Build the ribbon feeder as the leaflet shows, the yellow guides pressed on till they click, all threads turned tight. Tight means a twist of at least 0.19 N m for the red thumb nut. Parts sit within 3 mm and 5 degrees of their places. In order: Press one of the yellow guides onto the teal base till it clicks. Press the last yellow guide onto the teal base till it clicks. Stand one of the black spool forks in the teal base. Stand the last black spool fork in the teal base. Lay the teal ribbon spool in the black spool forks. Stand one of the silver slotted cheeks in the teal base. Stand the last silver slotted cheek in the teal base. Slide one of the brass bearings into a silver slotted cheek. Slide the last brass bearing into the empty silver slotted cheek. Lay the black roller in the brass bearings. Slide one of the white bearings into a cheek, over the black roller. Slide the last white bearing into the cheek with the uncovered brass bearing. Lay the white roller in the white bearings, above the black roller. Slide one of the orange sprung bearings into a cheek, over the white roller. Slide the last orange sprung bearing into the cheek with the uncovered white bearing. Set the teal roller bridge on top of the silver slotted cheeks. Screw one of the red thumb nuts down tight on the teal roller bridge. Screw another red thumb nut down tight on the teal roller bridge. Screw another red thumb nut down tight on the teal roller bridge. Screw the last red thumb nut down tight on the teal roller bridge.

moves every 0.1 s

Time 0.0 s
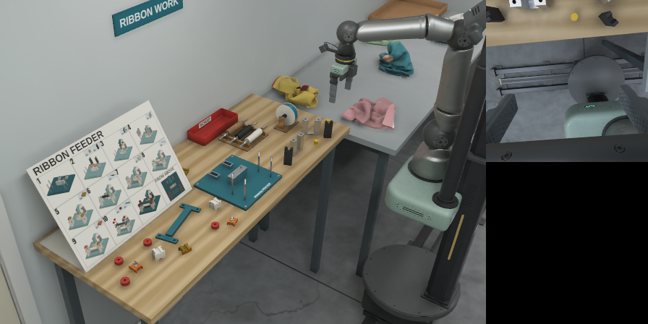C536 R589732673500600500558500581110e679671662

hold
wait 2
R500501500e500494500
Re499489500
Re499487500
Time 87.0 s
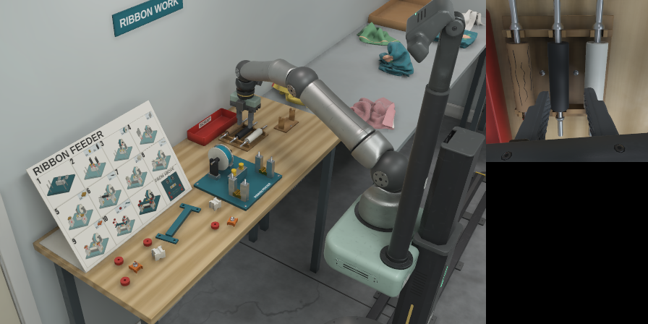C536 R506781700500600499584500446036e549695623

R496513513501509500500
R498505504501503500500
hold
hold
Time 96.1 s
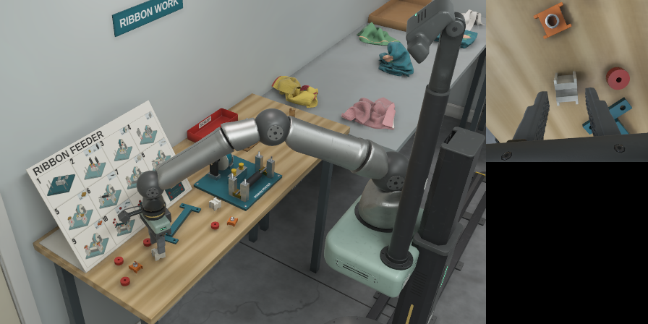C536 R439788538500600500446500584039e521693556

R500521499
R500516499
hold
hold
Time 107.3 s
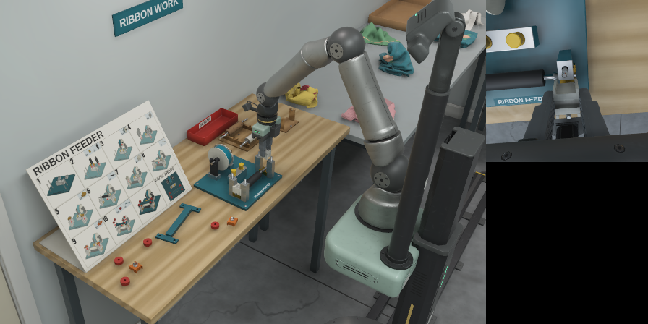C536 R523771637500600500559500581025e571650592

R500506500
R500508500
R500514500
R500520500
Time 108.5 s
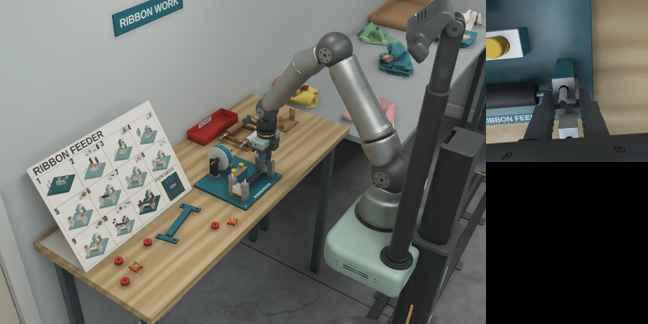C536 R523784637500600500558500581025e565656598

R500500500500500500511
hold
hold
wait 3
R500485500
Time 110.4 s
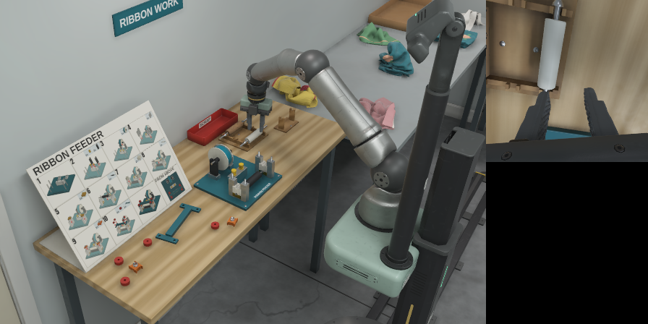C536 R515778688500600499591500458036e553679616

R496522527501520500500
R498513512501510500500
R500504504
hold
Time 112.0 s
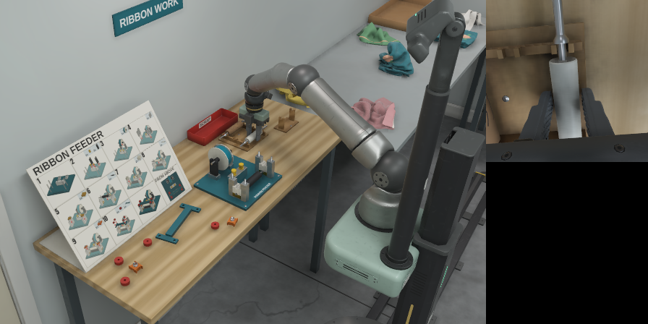C536 R515792695500600500581500442031e549692622

R500500500500500500487
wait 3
R500500500500500500492
hold
hold
R500484498
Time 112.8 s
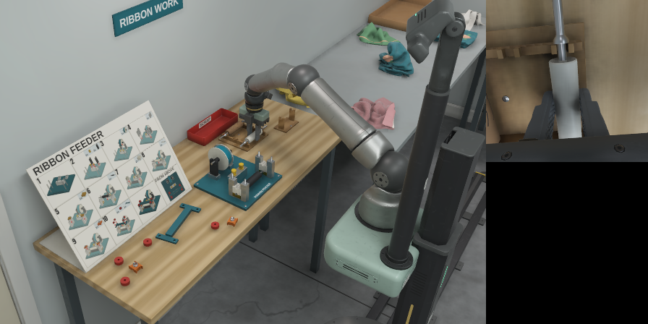C536 R515793695500600500581500442025e549692622

R500469493
R499466473
R498472452
R498477440
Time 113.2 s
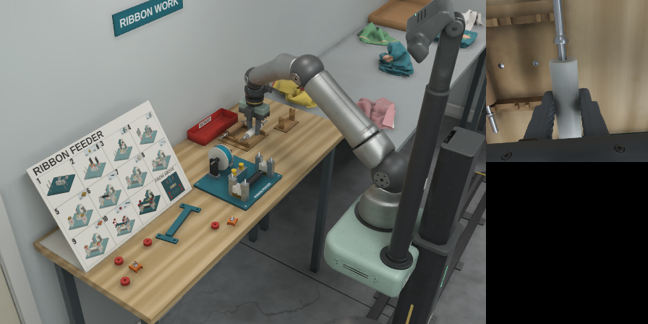C536 R514780684500600501581500442025e550678612

R499482437
R499484437499500500500
R499483436
R499484436
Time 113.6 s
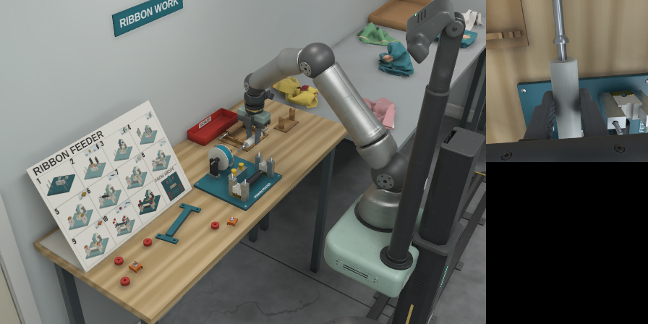C536 R513772655499600500581501442025e554661593

R498484436
R498484437
R498486440
R499500456
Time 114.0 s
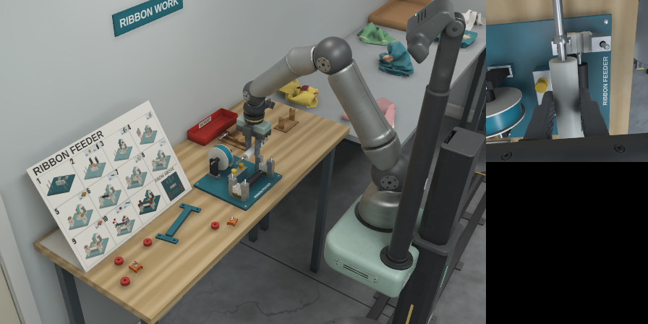C536 R511765627500600500581501442025e561651576

R499513475
R499512490
hold
R501500500
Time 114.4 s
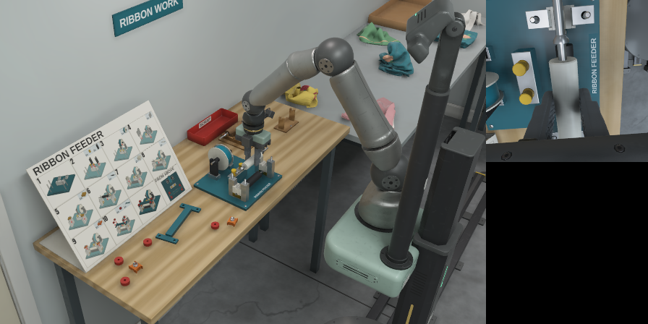C536 R511769621500600500581500442025e561650574

hold
hold
R500502500
R500504501
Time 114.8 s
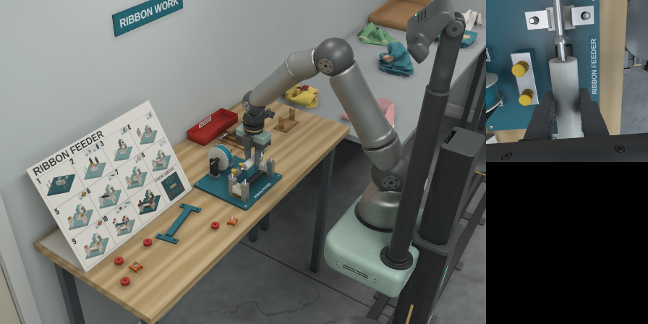C536 R511770621500600500581500442025e560651574

R500506501
R500508500
R500514500
R500521500
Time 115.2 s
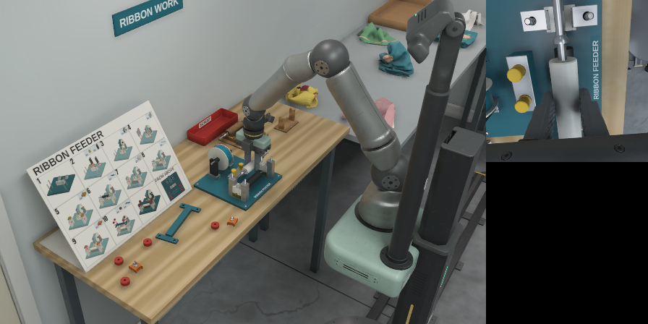C536 R511775621500600500581500442025e558652575

R500524500
R500522500
R500515500
R500508500
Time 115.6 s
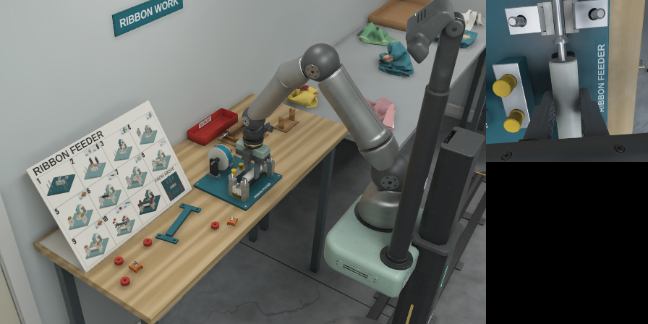C536 R511784621500600500581500442025e553656578

R500503500
hold
hold
R500500500500500500511
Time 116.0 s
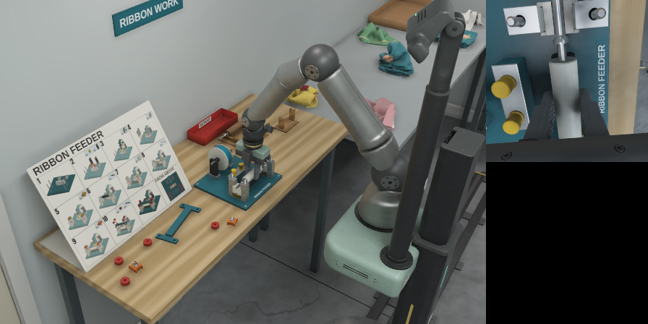C536 R511784621500600500581500442026e552657578

hold
hold
hold
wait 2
R500488500
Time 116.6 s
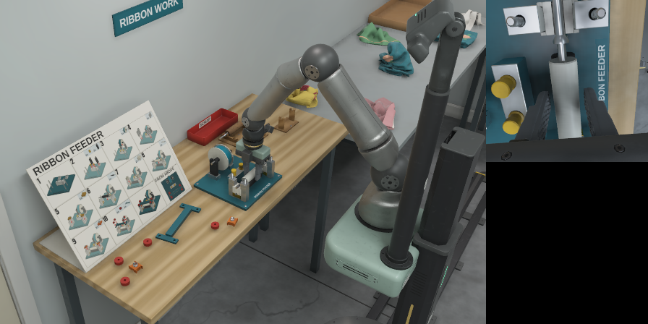C536 R511784621500600500581500442036e552657578

R499474499500499500500
R492465491500495500500
R483463482500489500500
R473477472500483500500
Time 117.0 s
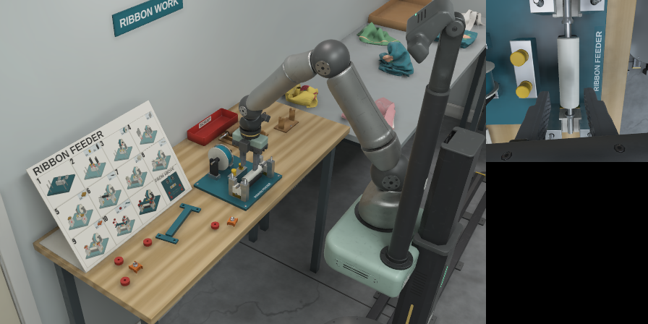C536 R507770617500600500586500449036e559651573

R465494463500477500500
R461504459500474499500
R461505459500475500500
R462505460499475500500
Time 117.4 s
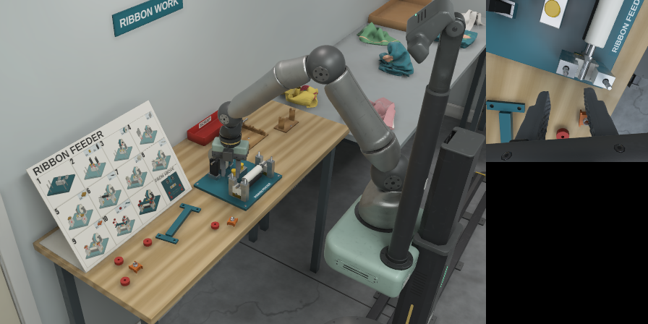C536 R490769600500600501599500484036e554654568

R464505461499476500500
R472508471500482500500
R482510481500489501500
R492507492500494501500
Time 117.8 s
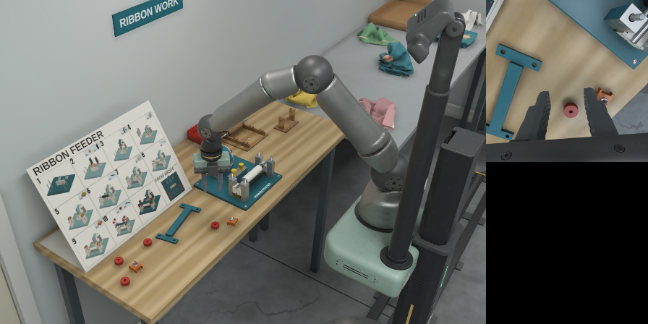C536 R478773587500600500599500512036e546659565

R498502498
hold
hold
hold
B500509500
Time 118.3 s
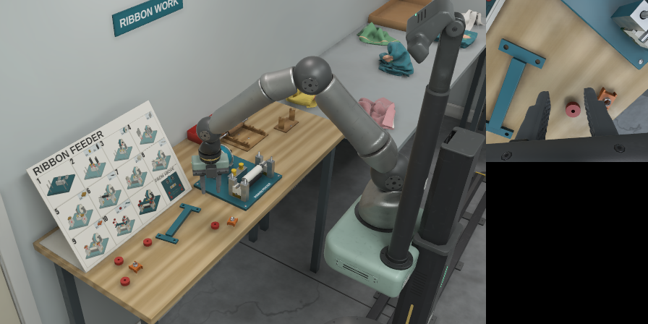C536 R477773587500600500599500514036e546660565

B500524500
R499501498 B500539500
B499548500
B499551500
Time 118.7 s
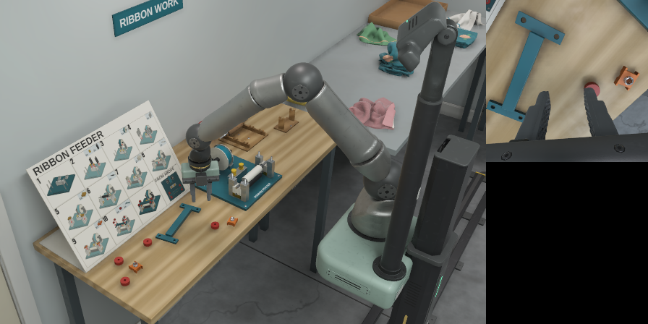C536 R468773574500600500599500514036e537660553

B500548501
B500538501
B500523500
B500508499
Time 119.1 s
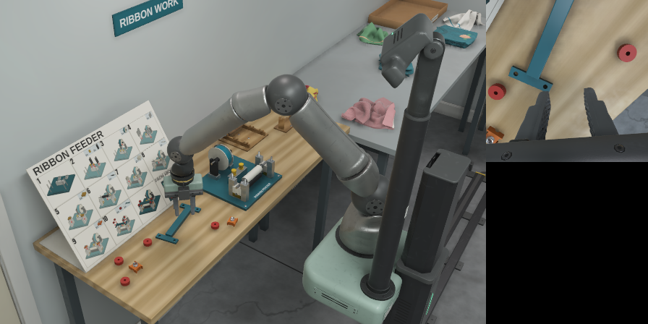C536 R458773560500600500599500514036e527660539

hold
hold
hold
hold
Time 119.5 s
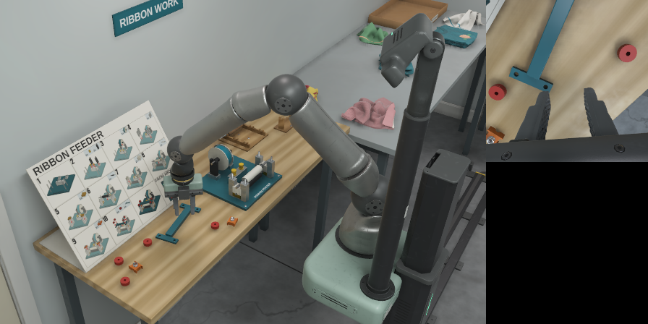C536 R458773560500600500599500514036e527660539

R491503490500494500500
R480506479500487500500
R469508468500481500500
R463510462500477500503
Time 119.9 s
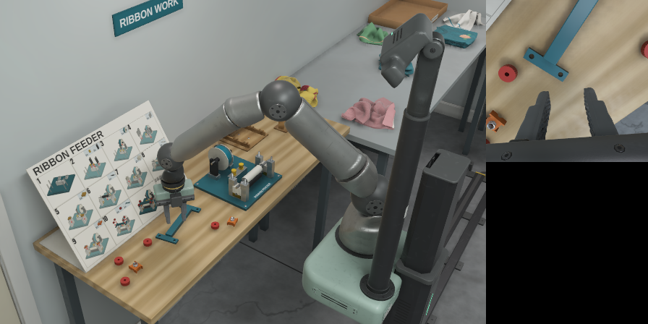C536 R450775552500600500595500532036e522664537

R461511459500475500500
R461511457500474500500
R461511458500474501500
R463514461500476501500
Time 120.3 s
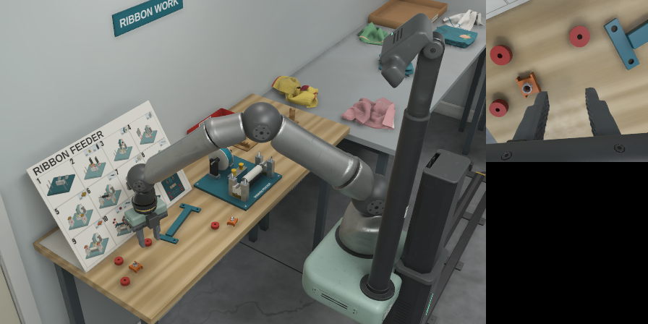C536 R432780534500600500575500566039e511677532

R474519473500483500500
R486522485500491500500
R494515494
R498505498500499501500
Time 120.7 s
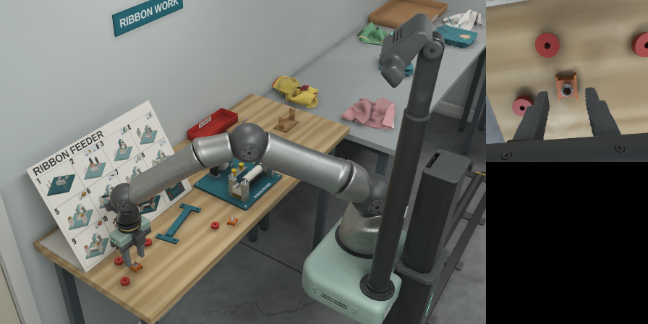C536 R424788525500600500563499578039e504688529

hold
hold
R500512501
R500522501500500500492
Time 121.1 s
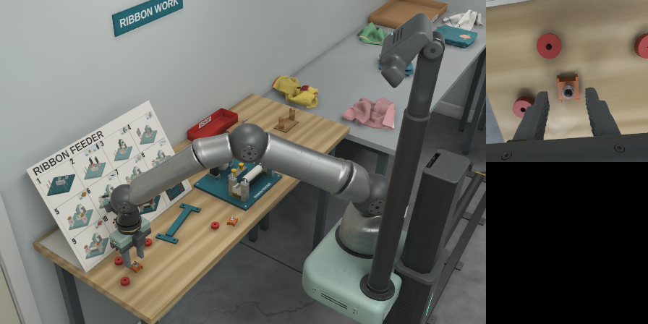C536 R424790525500600500562500578039e504689529

R500516500
R500505500
hold
R500500500499500500489
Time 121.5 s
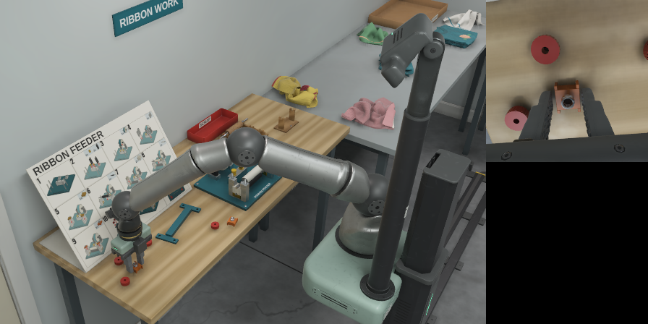C536 R424795526500600500562500578031e503691529

hold
hold
hold
R500500500501500500495
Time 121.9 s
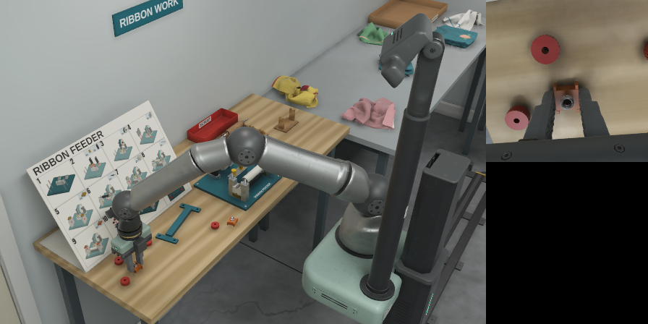C536 R424795526500600500562500578025e503691530

hold
hold
hold
hold
R500485500
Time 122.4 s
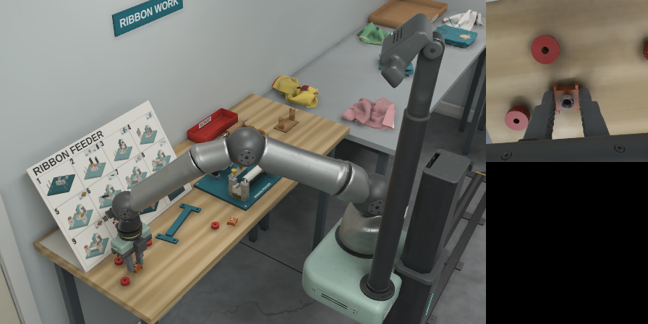C536 R424794526500600500562500578025e503691529

R500469501
R501454501
R501446502
R508444509
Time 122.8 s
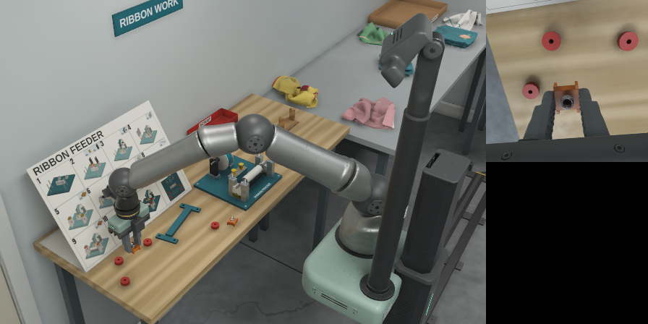C536 R425772526499600500562500578025e508682530

R517449518
R528464530
R536481539
R540493544499499499500
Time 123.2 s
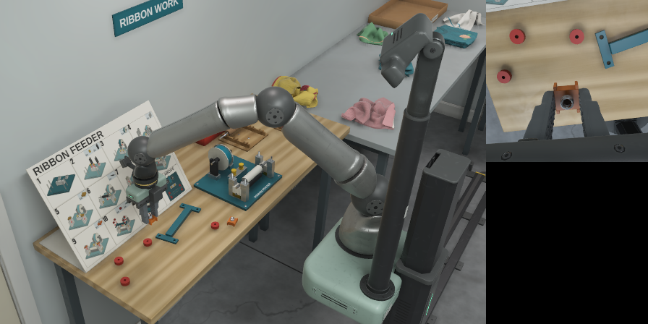C536 R438759541499600500562500579025e520666535

R541498544
R541500544500499500500
R541500544
R541500545
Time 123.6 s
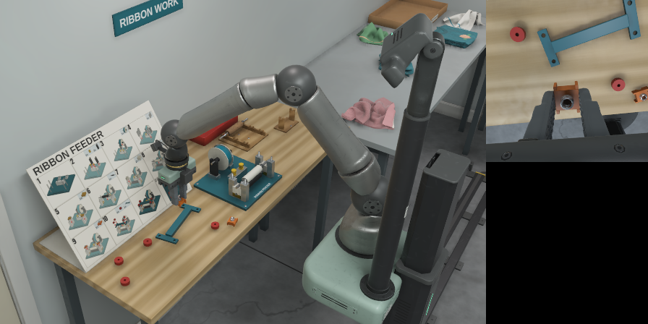C536 R457759560499600500561501579025e533656543

R540500545500499499500
R541500545
R541500545
R541500545501499500500
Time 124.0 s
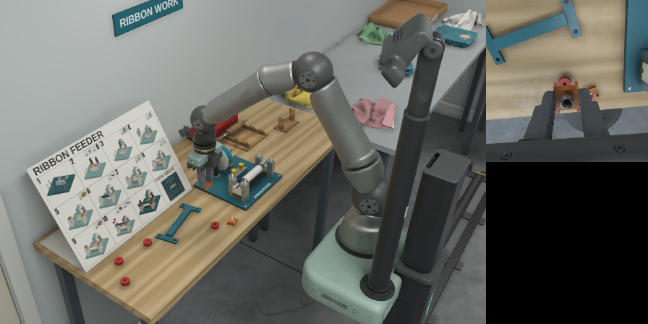C536 R476759580500600500560501580025e544650550

R541500545
R541501544
R539503543500499499500
R532514536
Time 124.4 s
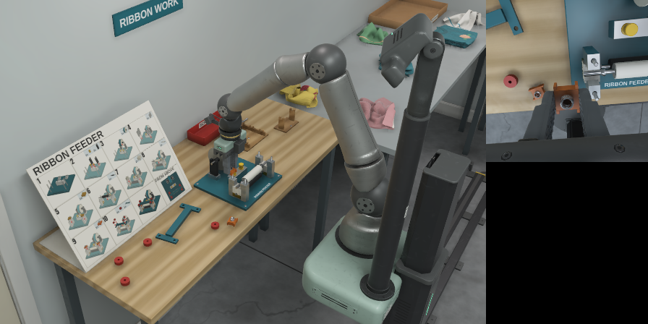C536 R494760599500600500559500581025e552647556

R523525526
R513529514500500500500
R505526505
R501515501
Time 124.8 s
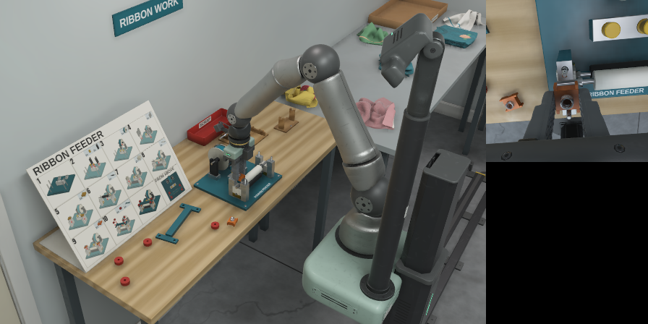C536 R500772604500600500559500581025e550650562

R500505500
hold
hold
R499501500
R499503500499499500500
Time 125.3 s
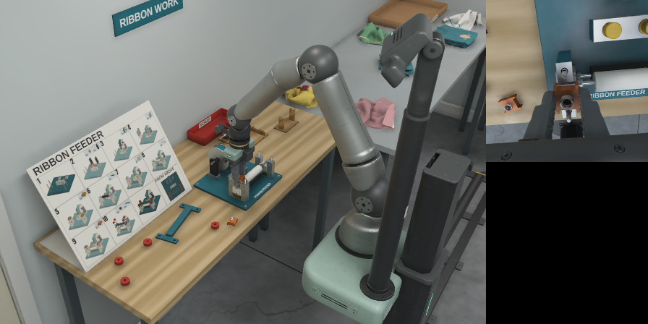C536 R499773604500600500559500581025e549651563

R499506500
R500508500
R500510499
R500512500
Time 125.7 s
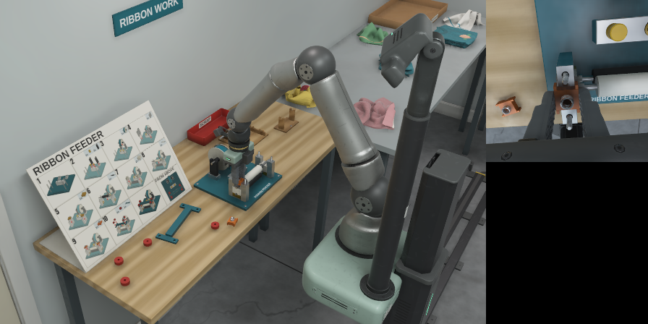C536 R499776604500600499558501582025e547652564

R500511500
R500507500
hold
hold
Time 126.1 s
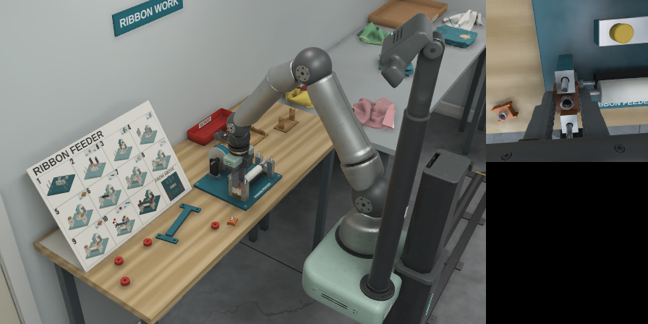C536 R499779604500600499558501582025e546654566

R500500500
hold
R500500500500500500511
hold
hold
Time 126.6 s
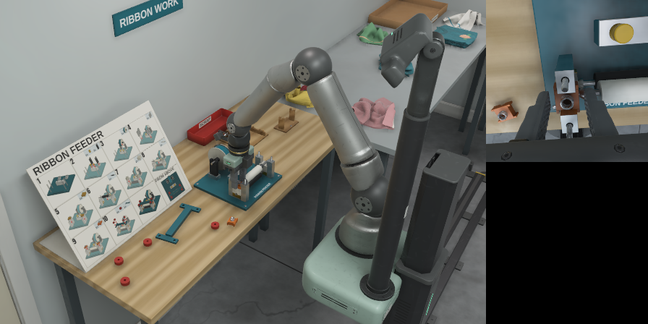C536 R499779604500600499558501582036e546654566

hold
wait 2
R500485500
R500470498500502500500
R499465491500512500500
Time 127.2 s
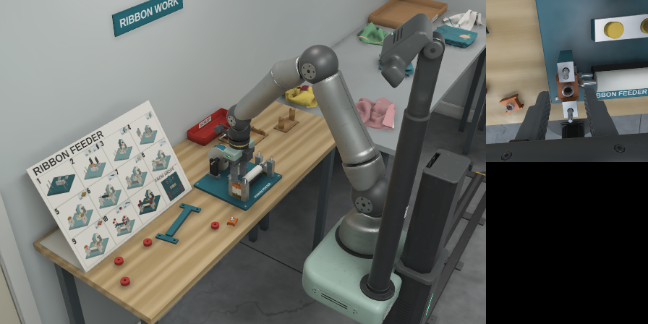C536 R499771604500600499561501579036e549651563

R497471482500523500500
R496490473500534499500
R496511468500541499503
R495522467500543500500
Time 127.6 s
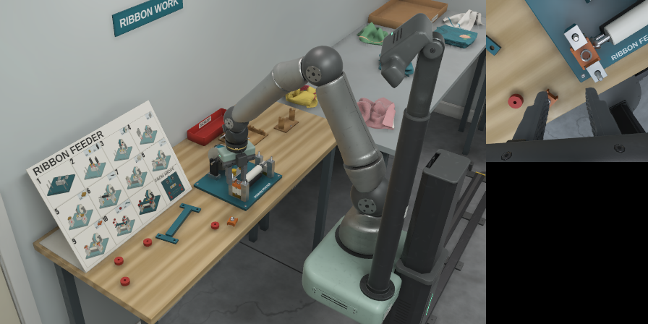C536 R497768593500600499590500544039e550647553

R495523466500544500500
R495526466500544500500
R495529469500541500500
R497532478500529500500
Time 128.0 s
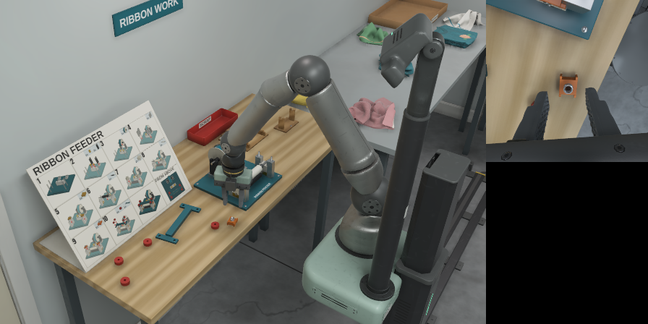C536 R495781577500600500597500474039e541650546

R498531488500516500500
R499519496500507500500
R500505499
hold
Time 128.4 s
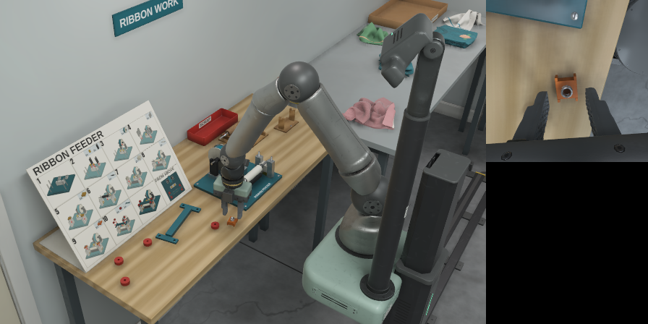C536 R494788575500600500594500465039e535654546

hold
R499512500500500500500
R499522500500500500492
R500516500
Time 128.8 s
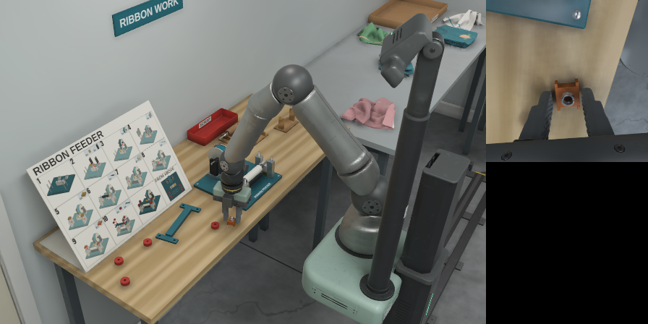C536 R494794575500600500594500465031e532657547

hold
hold
R499501500500500500489
hold
